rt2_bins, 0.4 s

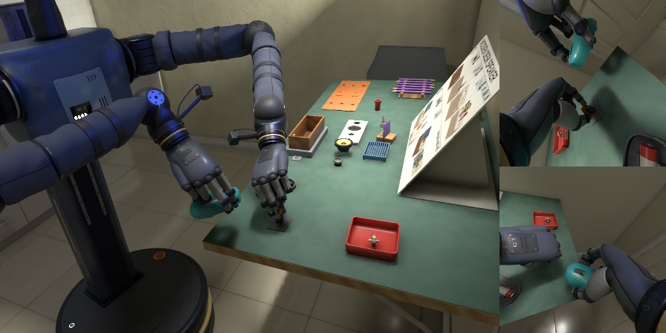R 532 -8 90, 13 29 -95, 91 -41 0, 50, tips 15 14 124, 23 77 125, 6 79 126, -10 43 56, -22 42 51. L 608 71 32, 42 -10 -90, -21 96 -20, 8, tips 15 -30 124, 15 -62 125, 7 -44 70, -10 -40 61, -21 -40 55. Camera 965 -441 491, -56 68 -49, 80 59 -9

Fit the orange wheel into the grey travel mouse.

0 128 128 128 128 128 128 164 128 128 128 128 128 128 128 128 128 128 128 128 128 128 128 119 145 160 132 127 91 255 128 128 128 128 128 128 128 128 125 128 127 125 127 127 126
